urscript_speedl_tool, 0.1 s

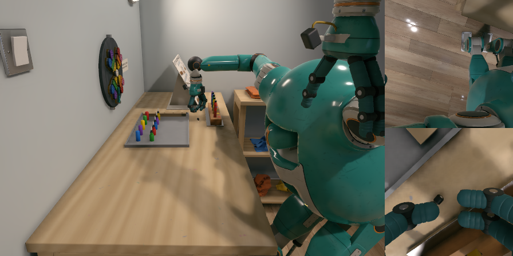R 26 401 1309, 5 100 6, 59 -8 80, 16, tips 0 -18 129, 12 16 131, -12 16 131. L 237 132 433, 0 100 0, -25 0 97, 126, tips 0 75 145, 12 -74 147, -12 -74 147. Base. Camera 441, 0 35 94, 100 0 0

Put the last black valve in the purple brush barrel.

speedl(in_tool([-0.004, -0.008, 0.004, 0.03, -0.04, 0.10]), a=5) # right
rq_move(222) # right
set_thumb([0.000, 0.000, 0.000]) # right
set_index([0.000, 0.000, 0.000]) # right
set_middle([0.000, 0.000, 0.000]) # right
speedl(in_tool([0.000, 0.000, 0.000, 0.00, 0.00, 0.00]), a=5) # left
rq_move(0) # left
set_thumb([0.000, 0.000, 0.000]) # left
set_index([0.000, 0.000, 0.000]) # left
set_middle([0.000, 0.000, 0.000]) # left
set_base([0.000, 0.000, 0.00])
